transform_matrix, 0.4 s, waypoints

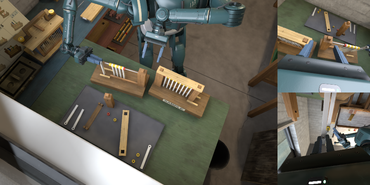R 248 -468 1036, 61 79 4, -74 59 -34, 15. L 327 -202 1101, 63 -40 -66, -52 -85 2, 68. Base. Camera 825 -390 1907, -37 10 -92, 22 98 1
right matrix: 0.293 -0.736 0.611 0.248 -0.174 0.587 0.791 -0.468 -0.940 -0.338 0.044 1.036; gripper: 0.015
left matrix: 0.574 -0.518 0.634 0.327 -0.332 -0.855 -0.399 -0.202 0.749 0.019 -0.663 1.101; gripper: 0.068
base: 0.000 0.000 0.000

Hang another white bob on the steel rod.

right matrix: 0.252 -0.758 0.601 0.244 -0.148 0.584 0.798 -0.452 -0.956 -0.290 0.035 1.026; gripper: 0.000
left matrix: 0.575 -0.519 0.633 0.327 -0.333 -0.854 -0.399 -0.203 0.748 0.019 -0.664 1.101
